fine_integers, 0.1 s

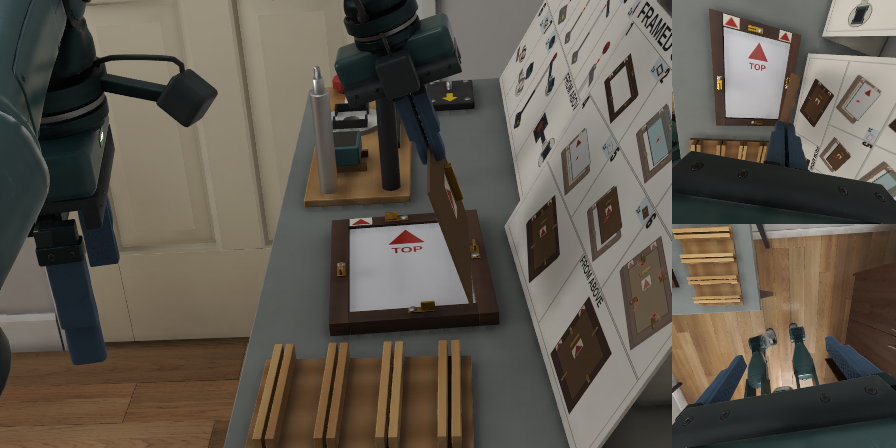R 339 -95 1053, 0 0 -100, 0 -100 0, 110. L 622 257 963, 27 -5 -96, 95 -18 27, 2. Base. Camera 461 -725 1415, 5 88 -47, 99 -11 -9
33920,-9512,105343,-31410,7,17,11000,62219,25666,96271,22470,18659,2624,192,0,0,0

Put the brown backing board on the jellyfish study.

33909,-9538,105357,-31415,7,11,11000,60620,28274,95506,21144,18070,3861,0,-1,-1,-1
